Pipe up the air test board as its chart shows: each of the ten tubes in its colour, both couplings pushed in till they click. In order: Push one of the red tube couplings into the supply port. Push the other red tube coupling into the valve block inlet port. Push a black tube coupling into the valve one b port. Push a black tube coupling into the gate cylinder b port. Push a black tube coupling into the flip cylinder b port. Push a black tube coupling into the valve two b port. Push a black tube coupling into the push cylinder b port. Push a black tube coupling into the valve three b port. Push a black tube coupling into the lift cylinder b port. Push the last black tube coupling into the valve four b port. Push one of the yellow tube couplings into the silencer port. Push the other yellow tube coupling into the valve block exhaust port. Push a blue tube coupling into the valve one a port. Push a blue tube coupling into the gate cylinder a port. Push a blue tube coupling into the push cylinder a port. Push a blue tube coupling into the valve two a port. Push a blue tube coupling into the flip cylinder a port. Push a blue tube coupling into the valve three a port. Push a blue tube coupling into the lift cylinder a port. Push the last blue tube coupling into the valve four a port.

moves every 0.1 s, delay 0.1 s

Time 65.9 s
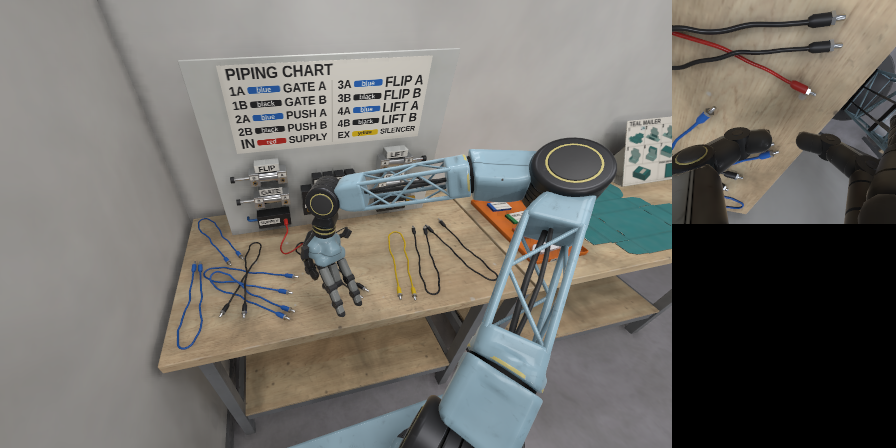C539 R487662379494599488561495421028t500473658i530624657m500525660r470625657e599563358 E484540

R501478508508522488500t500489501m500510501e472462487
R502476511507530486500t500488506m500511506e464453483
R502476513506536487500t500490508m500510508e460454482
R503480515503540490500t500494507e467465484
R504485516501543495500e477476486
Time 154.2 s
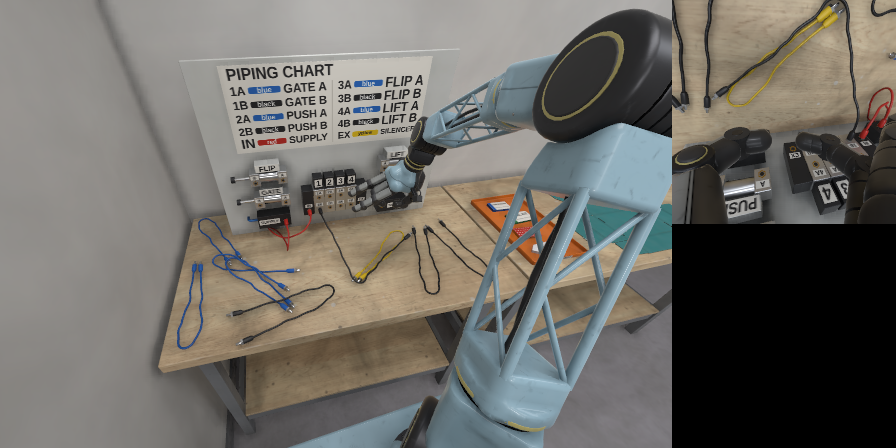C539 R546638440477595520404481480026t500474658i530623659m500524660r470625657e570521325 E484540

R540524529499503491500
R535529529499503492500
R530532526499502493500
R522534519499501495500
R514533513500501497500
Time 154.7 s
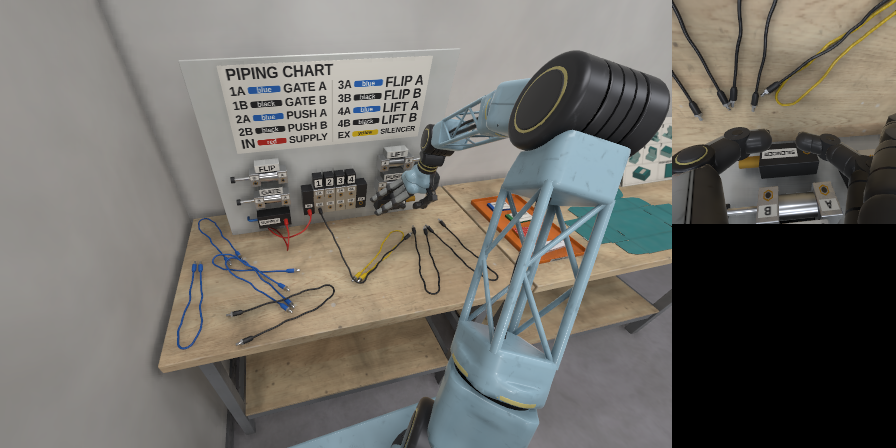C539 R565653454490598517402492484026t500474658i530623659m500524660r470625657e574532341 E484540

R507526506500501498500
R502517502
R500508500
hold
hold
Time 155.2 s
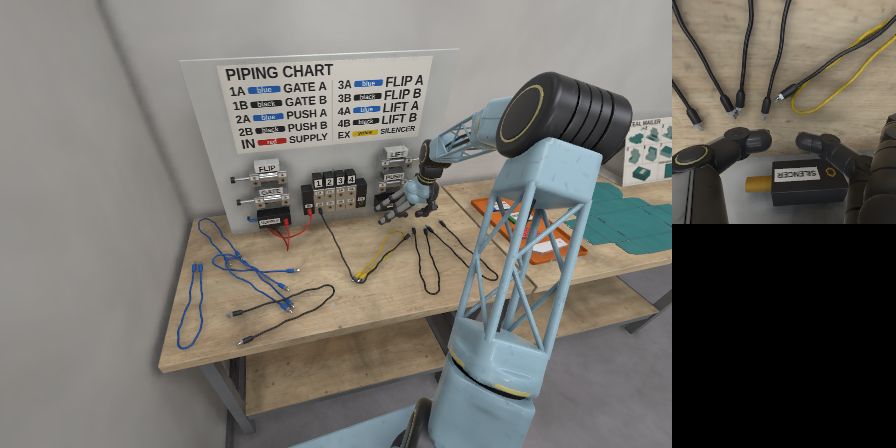C539 R568663457492598517401494485026t500474658i530623659m500524660r470625657e575536346 E484540

R500500500
Rt500498500m500502500
R496500499499499500500t500495500m500506500
R490501497498499501500t500491500m500509500
R481502495495498503500t500489503m500511503
R473503492493497505500t500488508m500512508
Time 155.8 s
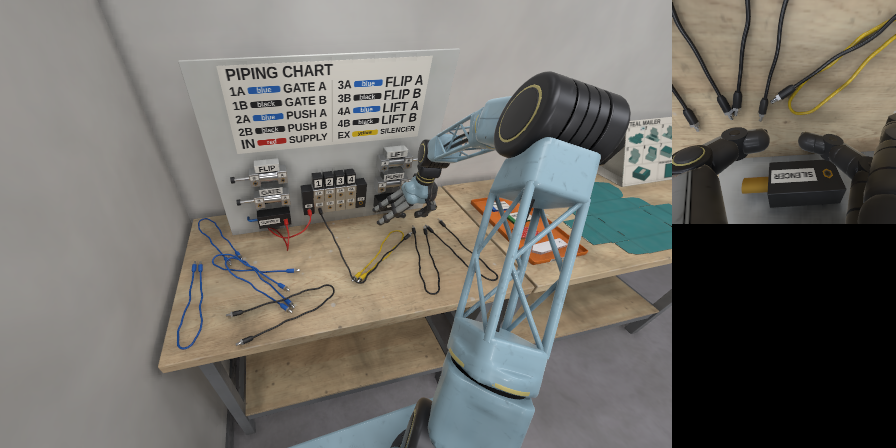C539 R565663456491598515402493484038t500468658i530623659m500530660r470625657e575536347 E484540

R467505491492496506500t500488513m500512513
R463508490491496506500t500489515m500508513
R467512491491496506500t500490511m500510510
R475516493493497505500t500493506m500507506
R486518495496498503500
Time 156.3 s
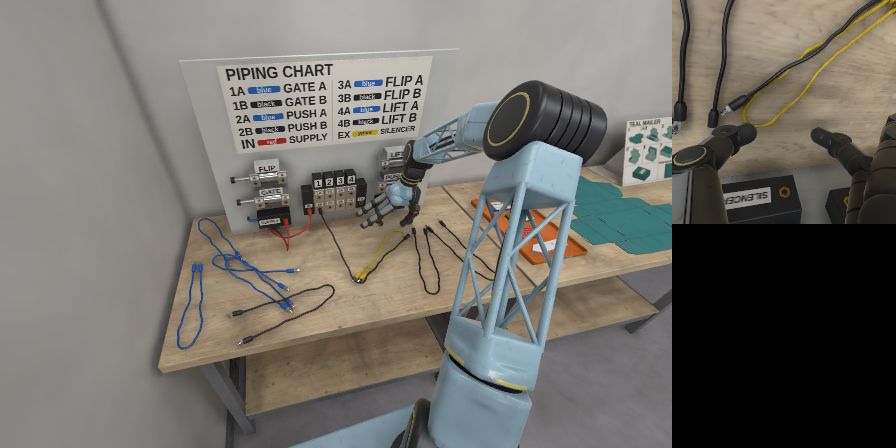C539 R547668450480598499404480479072t500451675i530623659m500547677r470625657e574542353 E484540

R492518498498499501500
R496515499
R499511500t500499500
R501506499t500499500
R500504500
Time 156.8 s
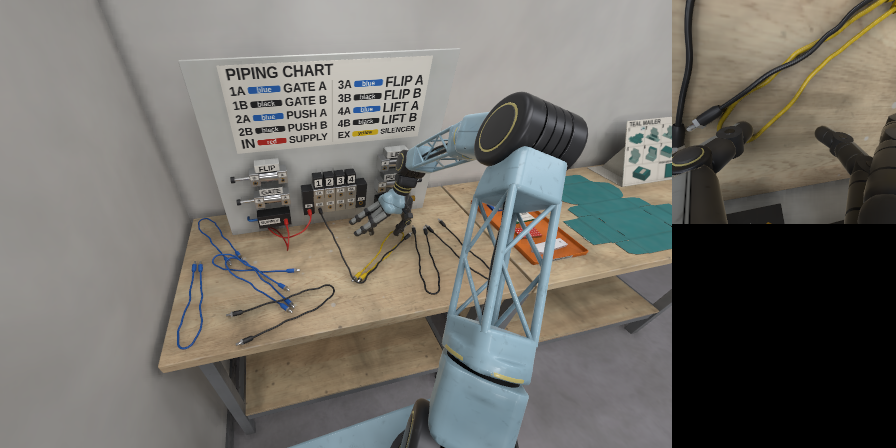C539 R544676450479598496405478479079t500448676i530623659m500550678r470625657e574546357 E484540

R496502501
R492502502
R486502503
R482502504
R479502504t500501500
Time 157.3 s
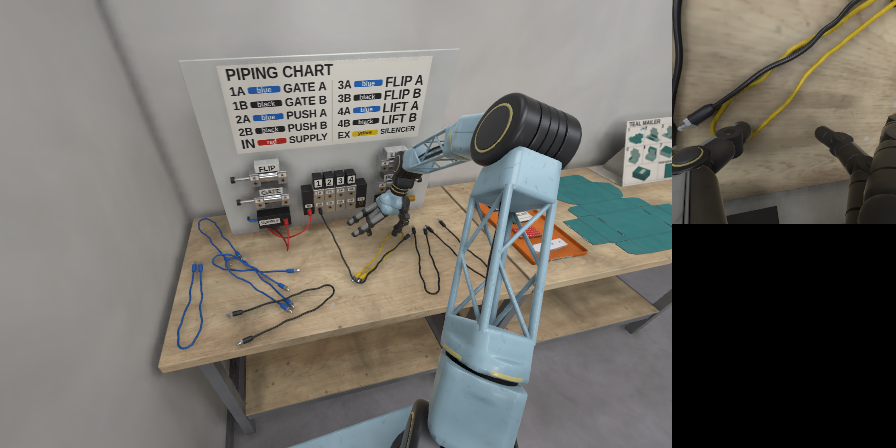C539 R540676450480598496405479479080t500446676i530623659m500550678r470625657e571546358 E484540

R479501504
R479501504
R480501504
R484501503
R488501502t500502499
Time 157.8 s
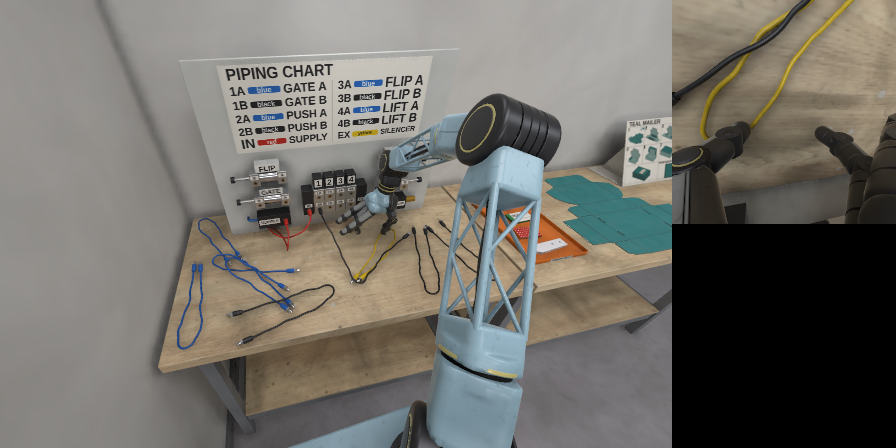C539 R530676453480598496405479479080t500446676i530623659m500550678r470625657e566547360 E484540

hold
hold
R499501500
Rt500501500
hold
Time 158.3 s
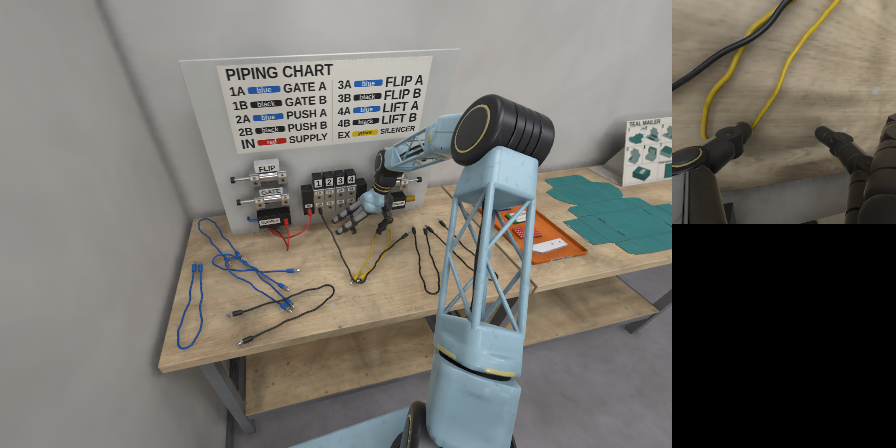C539 R527676453479598496405479479079t500448675i530623659m500550678r470625657e566547361 E484540

hold
R501496499t500501501
R502491497t500503501i500502498m500498500
R506481495500503500500t500505498m500495498
R511472493501505500500t500508492m500492492
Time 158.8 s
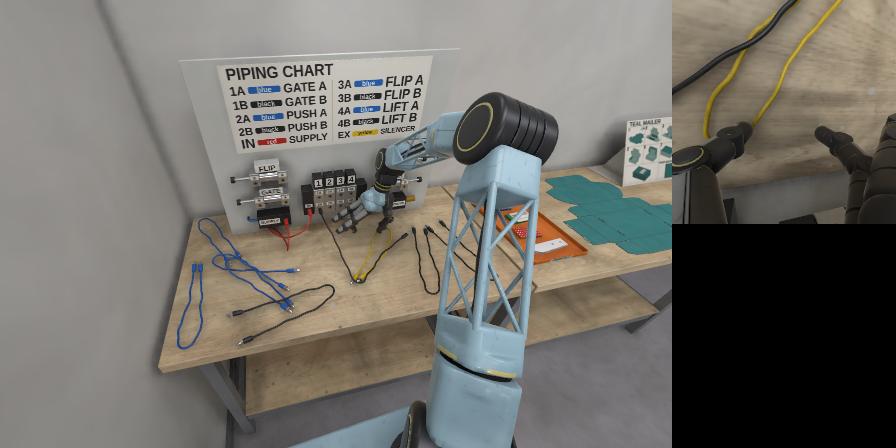C539 R529672452479598496404479480075t500450676i530622659m500549678r470625657e566544358 E484540

R517465492502508499500t500511487m500490488
R524461493503512498500t500511484m500490484
R530464494503516497500t500511488m500490489
R536471495503519496500m500490494
R542483495504522495500m500489498
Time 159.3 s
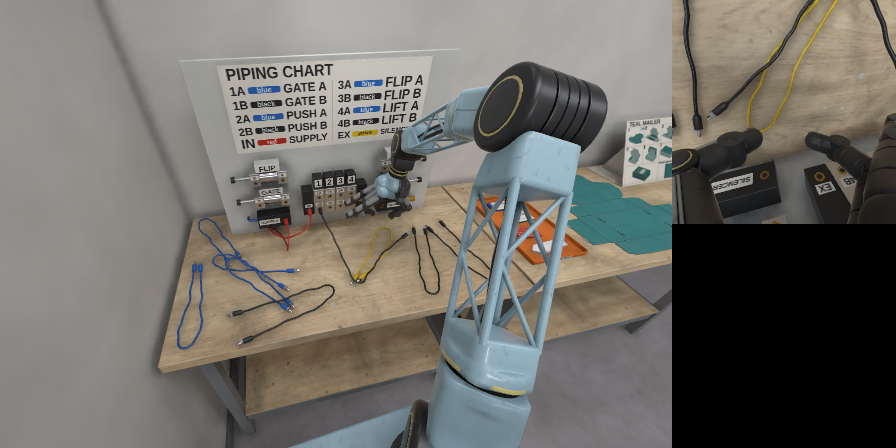C539 R543654449484598507401483504043t500466658i530622660m500532661r470625657e565530343 E484540

R544493494504523495500t500502499m500494499
R544506493503523494500t500502501m500494499
R542516494503522494500t500505502m500497500
R536522496503519494500t500504501m500498499r500499501
R529522496502515495500t500508498i500500499m500491496r500496503
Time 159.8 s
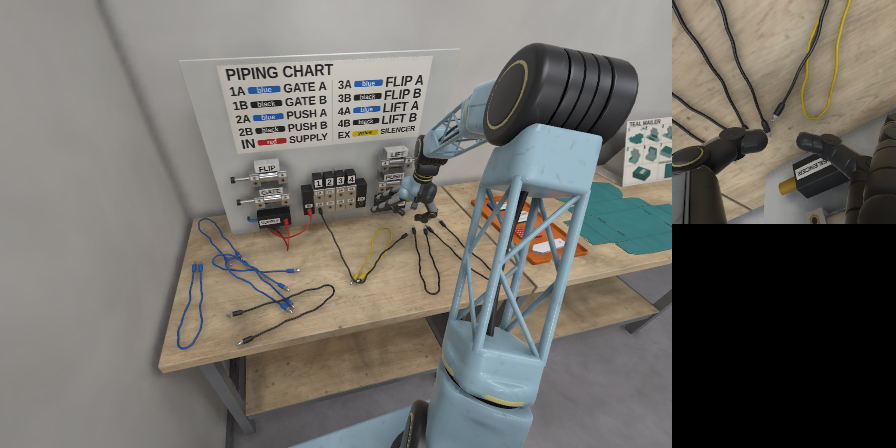C539 R566658446498599517410491543029t500471657i530622660m500524660r470625657e563526338 E484540

R519518497501510496500t500501500i500503497m500499500r500499500
R511512499501506497500i500503497m500498500
R504506499500503498500t500500501i500503497m500504502r500503498
R501502500i500503497
hold
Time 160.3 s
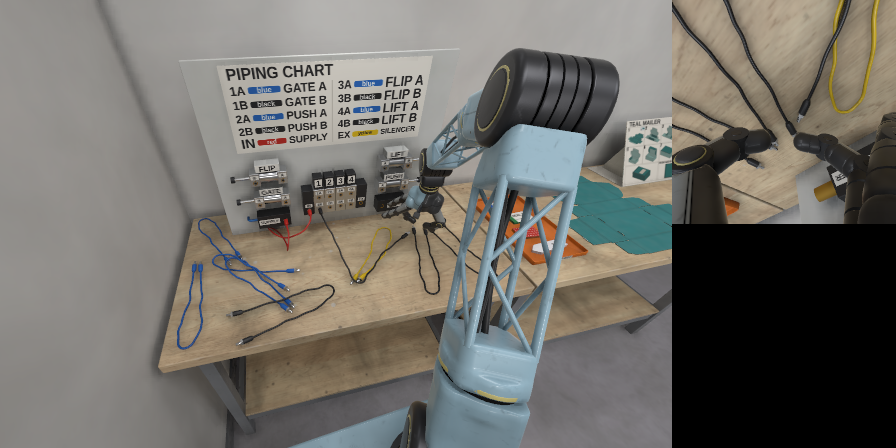C539 R572663445504598518416494553025t500473658i530619662m500522659r470626656e561527340 E484540

Rt500501500i500506495
R499501500500499500500t500499500m500502500
R495505502501497500500t500499500i500505496
R491510505503493499500i500503497
R485516509505488499500
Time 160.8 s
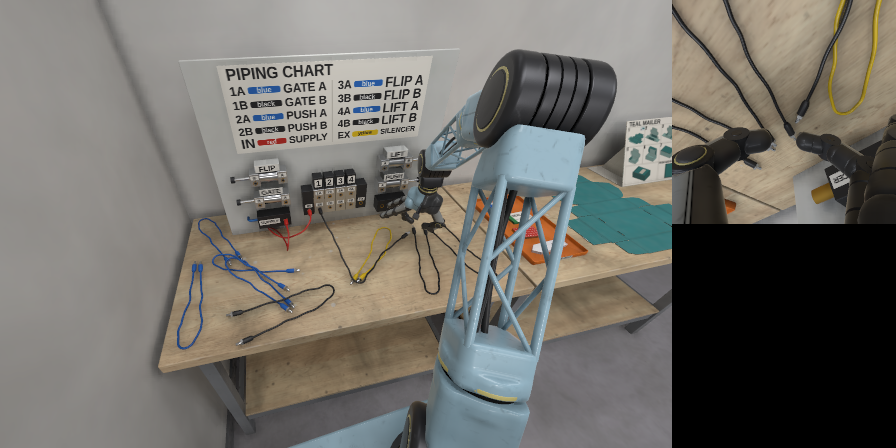C539 R570666446504598520413494548028t500473658i530623658m500525660r470624658e561528341 E484540

R480519511506485499500
R484517509505487499500
R488512506504491500500
R494506503502495500500
hold
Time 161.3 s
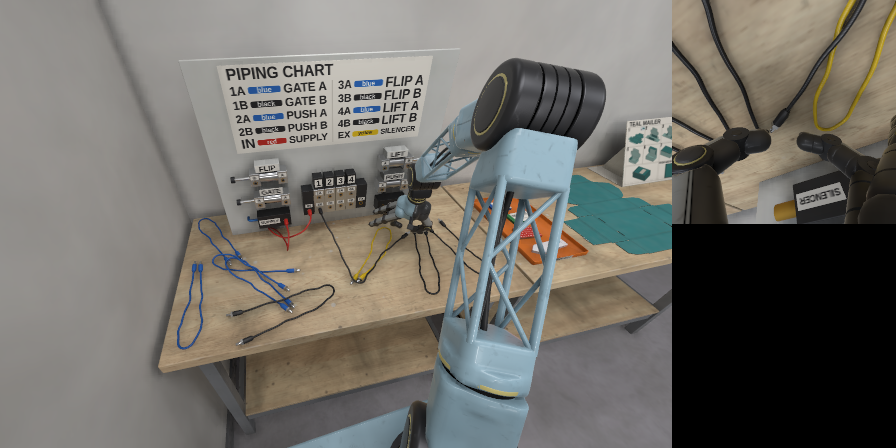C539 R563673451500596527405492530028t500473658i530625657m500525660r470624658e563531344 E484540

hold
hold
R501506500503501500500
R501512500506502499500
R500517499508502498500
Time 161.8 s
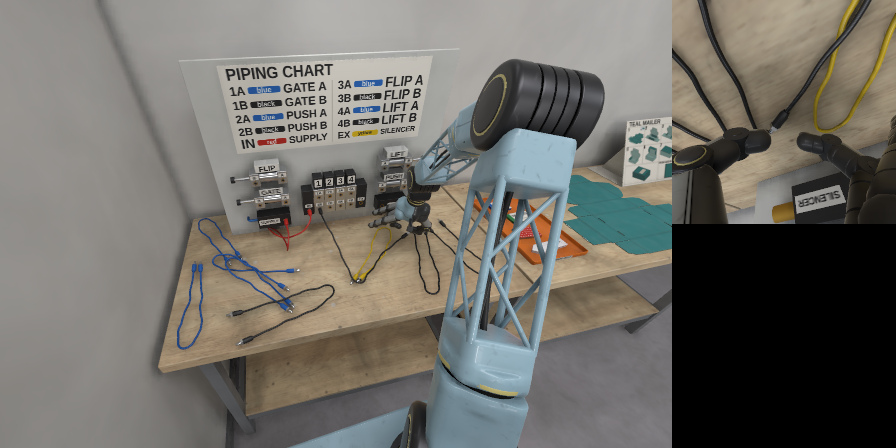C539 R563676451501595531405491530028t500473658i530625657m500525660r470624658e562531345 E484540

R500518499508502498500
R500514499505501498500
R500509499502500499500
R500506499
R501504500
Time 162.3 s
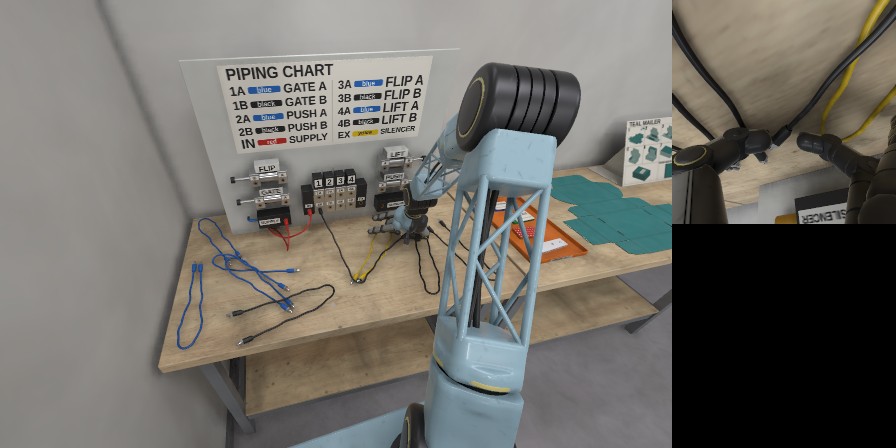C539 R563682451504592538405491531028t500473658i530625657m500525660r470624658e558532347 E484540

R500502500
hold
hold
Rt500502501m500499501
R500502500t500505500m500496500
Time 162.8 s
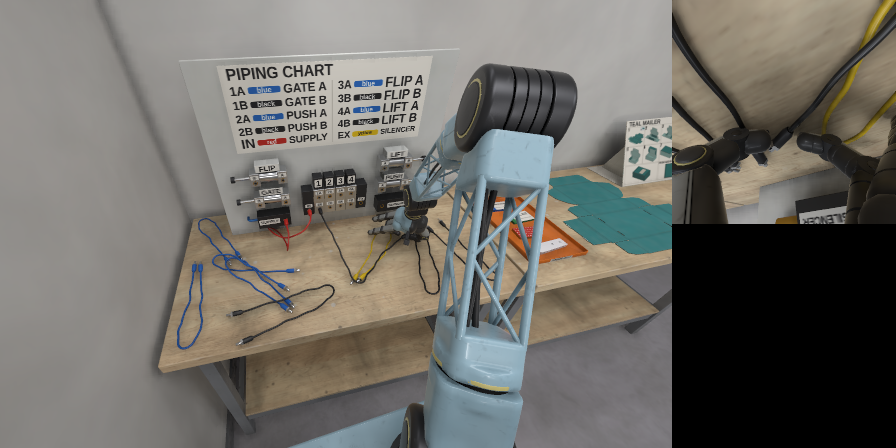C539 R563683451504592538405491531028t500473657i530625657m500525660r470624658e558532348 E484540

Rm500495500
Rt500505500m500495500
Rm500495500
Rt500503500m500495500
Rt500503500m500495500
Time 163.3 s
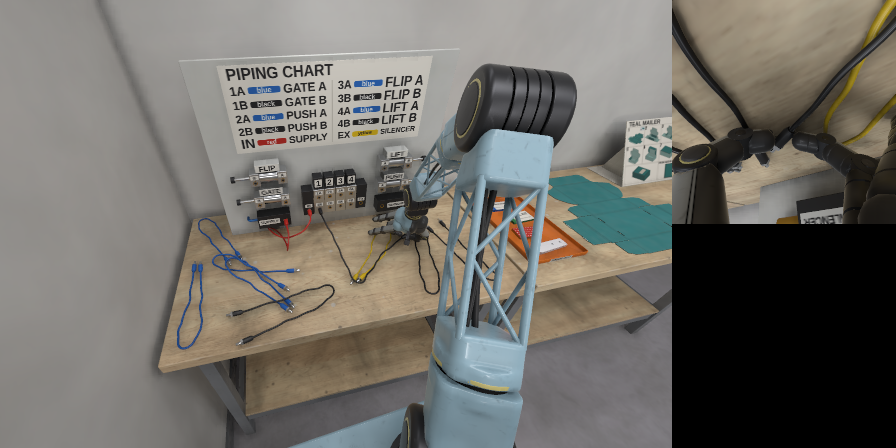C539 R564683451504592538405491531016t500478658i530625657m500518660r470624658e558532348 E484540

Rt500504500m500495500
Rt500504500m500501500
R499503500t500503499i500499501m500495498
Rt500509495i500494505m500485492r500497502
R498503501t500515491i500493506m500476485r500494505
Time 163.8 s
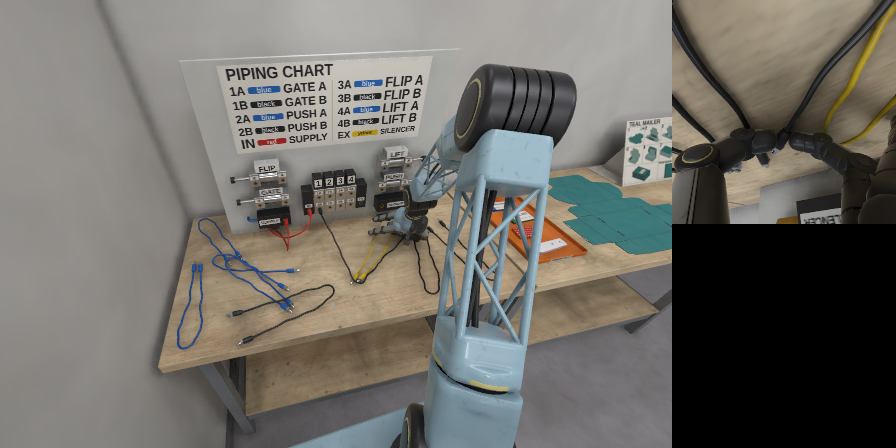C539 R564683451504592538405491531008t500480658i530623658m500512659r470623658e558532348 E484540

R498504501t500517490i500492506m500475484r500491508
Ri500492506r500493506
R499504500i500492506r500494504
Rt500518490i500492506m500475484r500495504
hold
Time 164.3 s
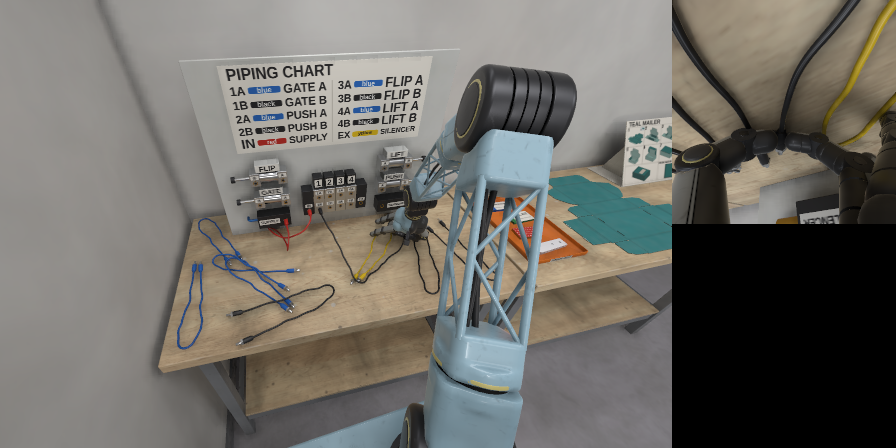C539 R563683451504592538405491531006t500481658i530616664m500511659r470608670e558533348 E484540

hold
Ri500492505m500474483r500499500
hold
R499503500t500519489i500492505r500498501
R499501500i500492505m500474482r500495503
